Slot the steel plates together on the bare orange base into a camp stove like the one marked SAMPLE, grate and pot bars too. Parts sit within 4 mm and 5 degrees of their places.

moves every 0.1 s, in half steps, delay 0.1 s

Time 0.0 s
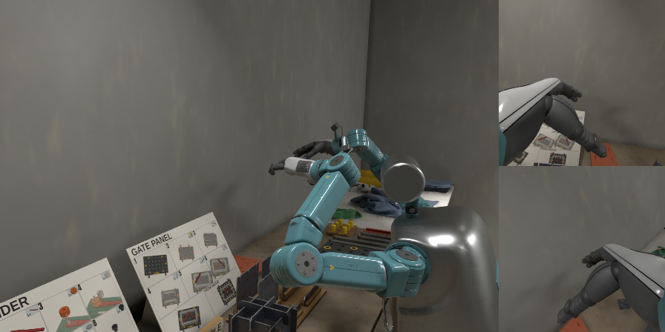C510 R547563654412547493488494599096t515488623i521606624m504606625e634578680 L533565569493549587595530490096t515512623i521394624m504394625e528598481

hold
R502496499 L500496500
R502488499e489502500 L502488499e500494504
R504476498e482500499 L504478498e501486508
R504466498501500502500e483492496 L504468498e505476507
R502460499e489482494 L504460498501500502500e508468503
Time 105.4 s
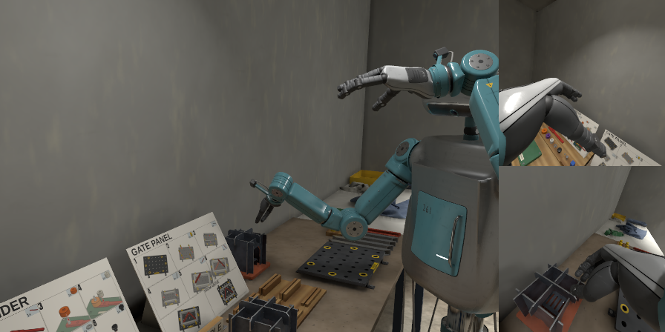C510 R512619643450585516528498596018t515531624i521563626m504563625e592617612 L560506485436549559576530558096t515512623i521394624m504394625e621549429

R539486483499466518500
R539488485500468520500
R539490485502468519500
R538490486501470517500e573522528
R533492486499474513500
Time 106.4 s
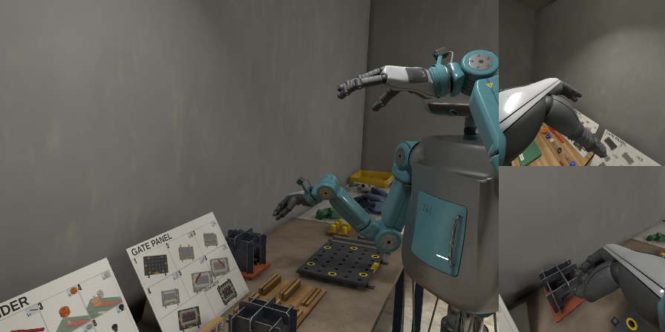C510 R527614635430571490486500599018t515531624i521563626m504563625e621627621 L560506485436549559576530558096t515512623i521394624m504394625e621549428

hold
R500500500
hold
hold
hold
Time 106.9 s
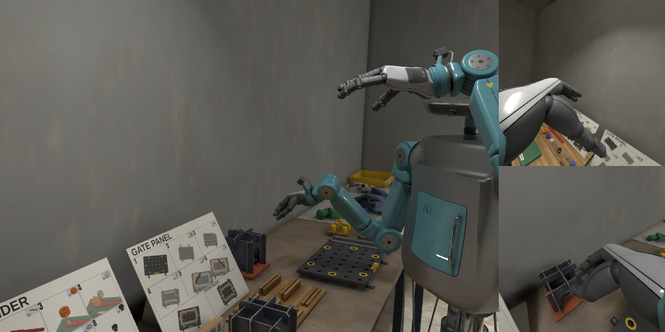C510 R527614635430571490486500599018t515531624i521563626m504563625e621627621 L560506485436549559576530558096t515512623i521394624m504394625e621549428

hold
hold
hold
hold
hold
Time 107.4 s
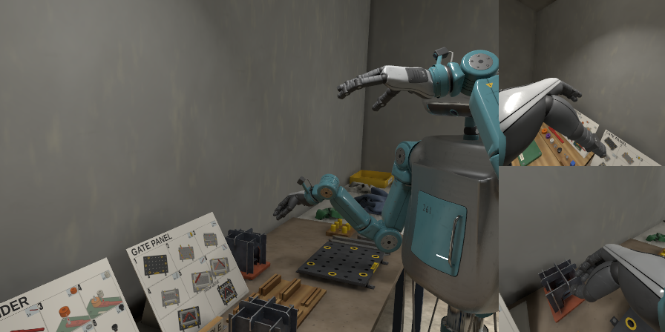C510 R527614635430571490486500599018t515531624i521563626m504563625e621627621 L560506485436549559576530558096t515512623i521394624m504394625e621549428

done
